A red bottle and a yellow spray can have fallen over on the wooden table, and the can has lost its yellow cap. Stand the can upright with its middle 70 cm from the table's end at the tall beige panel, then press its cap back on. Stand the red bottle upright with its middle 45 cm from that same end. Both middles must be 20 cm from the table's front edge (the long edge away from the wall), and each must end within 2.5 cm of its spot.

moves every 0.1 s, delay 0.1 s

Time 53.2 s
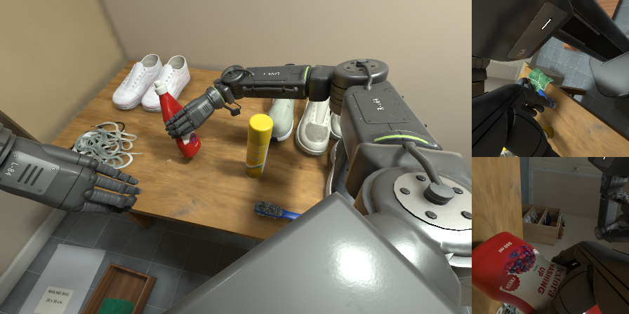C555 R459606349415552508480483404068t514499605i518578607m503579606r489580602l476581589e561563334 L448569281498591542410480538081t512511603i518411604m503411605r490410602l477413586e379534221

R489494487513487518500
R489497487513487518500t493532498m501490499r501494500l502495502
R489501487512488517500
R492513491509491512500
R496524493505494507500e485515499
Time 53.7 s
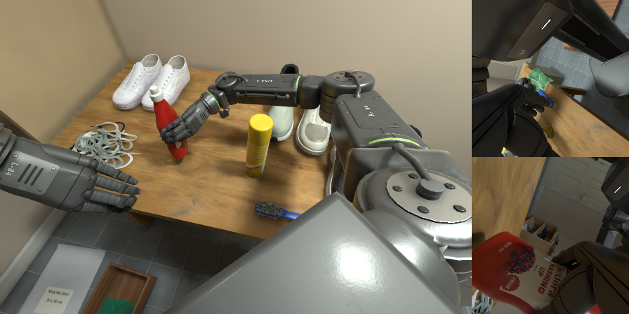C555 R454604344405530499500498400068t514499605i518578607m504579606r490580602l476581589e557568334 L448569281498591542410480538081t512511603i518411604m503411605r490410602l477413586e379534221

R499523497
hold
hold
R501500498
Rt492532498i499492501l502495502
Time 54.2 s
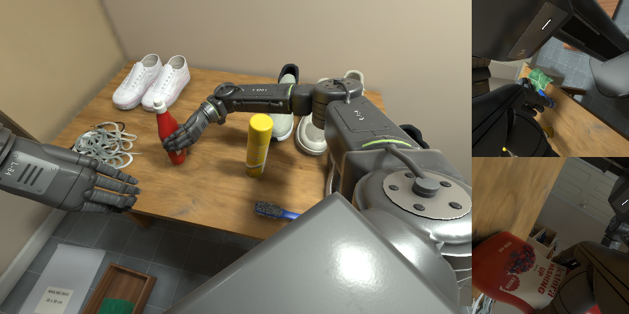C555 R453611344404526497504501400068t514499605i518578607m504579606r490580602l476581589e554572333 L448569281498591542410480538081t512511603i518411604m503411605r490410602l477413586e379534221

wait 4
R501498499
hold
hold
R501499499
R501501499
R501502499
R501504499
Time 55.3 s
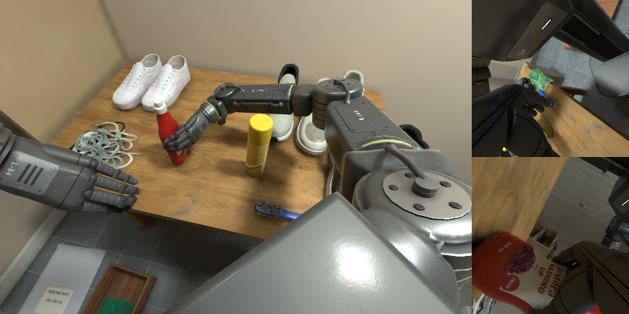C555 R453611344404526497504501400068t514499605i518579607m504579606r490580602l477581589e554572333 L448569281498591542410480538081t512511603i518411604m503411605r490410602l477413586e379534221

R500504499
R500505499t491532498r501493500l502494502
R501498499
hold
Rt496532498l503496502
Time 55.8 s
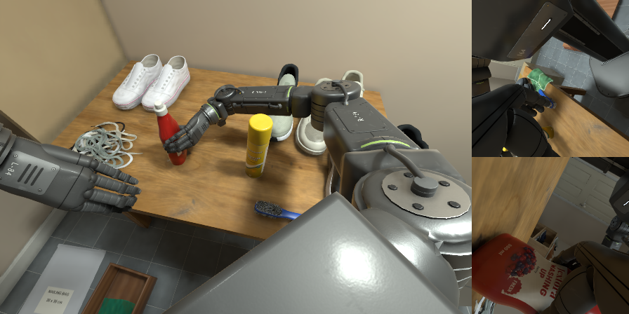C555 R453613344404526497504500400068t511499605i517579607m503580606r489580602l476582589e553573333 L448569281498590543410480538081t512511603i518411604m503411605r490410602l477413586e379534221

R500498499
hold
Rt496532498i499493501l501493503
R500499498t497527500i499494501m500491500r501494501l500495502
Rt498511501i500497500m500496500r500497500l500498501
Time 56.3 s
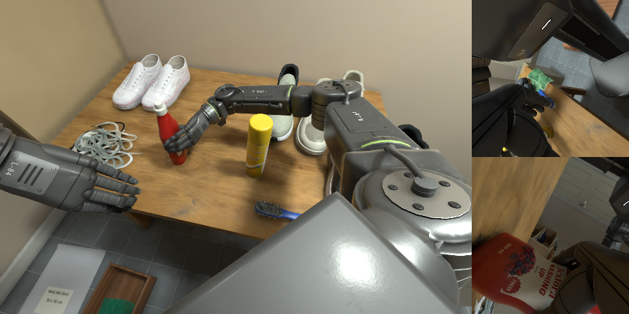C555 R453612344404526497504501400068t512498605i518579607m504579606r490580602l477582589e554573333 L448569281498591542410480538081t512511603i518411604m503411605r490410602l477413586e379534221

Rt499500500i501500500m500501500r500501500l501501500
Rt499499500i500501500r500502500l501502499
Rt498499500i500502500m500502500r500503500l501502499
R500499499501500500500t498499500i500502500m500503500r500503500l500503499
Rt499498500i500503500m500505500r500505500l500504498
R500499499t499496499i500505499m500508500r500507500l500505497
Rt499496499i499507498
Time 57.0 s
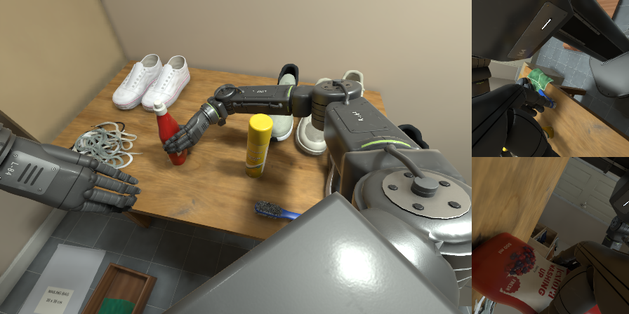C555 R453612344404526497504501400077t513493604i518582606m504583606r490584602l477584588e554573333 L448569281498591542410480538081t512511603i518411604m503411605r490410602l477413586e379534221

Rt499497499i499507498l499502499
Rt500497499i500504499
Rt500499500
Rt500501500
hold
R502499499
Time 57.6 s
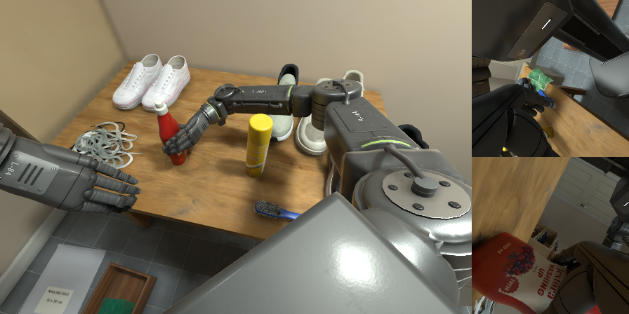C555 R453612344404526497504501400081t512489603i518588605m503589606r490590602l476588586e554573333 L448569281498591542410480538081t512511603i518411604m503411605r490410602l477413586e379534221

R513496500
R529491500
R544481501
R553470501
R554458501
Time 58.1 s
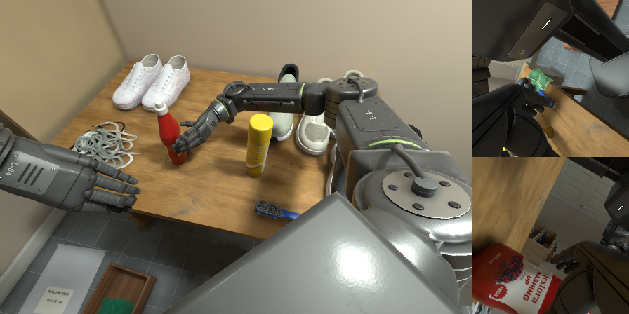C555 R462609344404526497503501400081t512490603i518588605m504589606r490590602l476588586e560571332 L448569281498591542410480538081t512511603i518411604m503411605r490410602l477413586e379534221

R552450500
R549444500
R546441500
R540445500
R534453500
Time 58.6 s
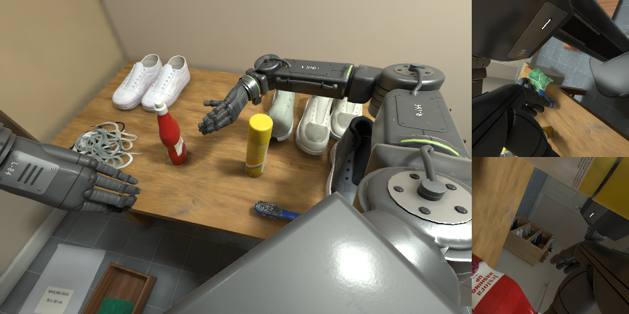C555 R482589345404526497503502400081t512490603i518588605m504589606r490590602l476588586e579561327 L448569281498591542410480538081t512511603i518411604m503411605r490410602l477413586e379534221

R523467499
hold
R505492499
hold
hold
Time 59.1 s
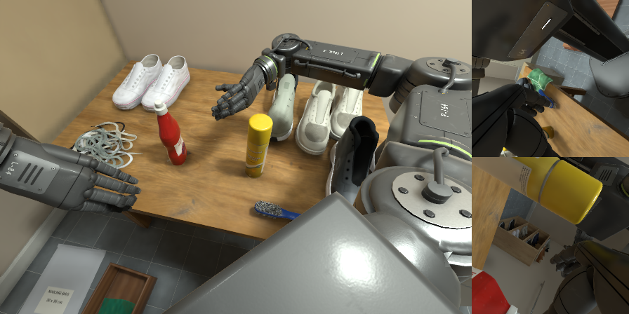C555 R489579345404526497504501400081t512490603i518588605m504589606r490590602l476588586e586556323 L448569281498591542410480538081t512511603i518411604m503411605r490410602l477413586e379534221

hold
hold
hold
hold
hold
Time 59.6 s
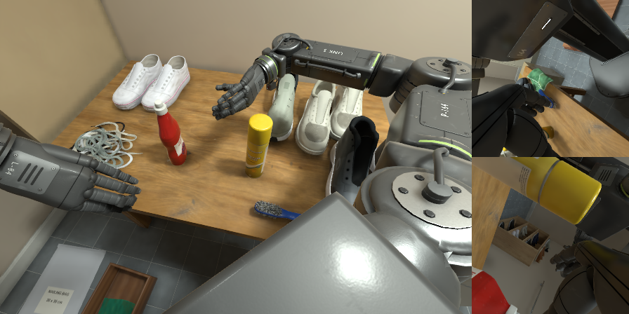C555 R490579345404526497504501400081t512490603i518588605m504589606r490590602l476588586e586556323 L448569281498591542410480538081t512511603i518411604m503411605r490410602l477413586e379534221

hold
hold
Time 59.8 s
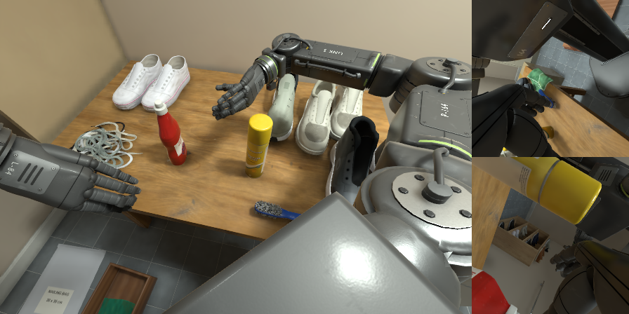C555 R490579345404526497504501400081t512490603i518588605m504589606r490590602l476588586e586556323 L448569281498591542410480538081t512511603i518411604m503411605r490410602l477413586e379534221

hold
hold
hold
hold
hold
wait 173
done
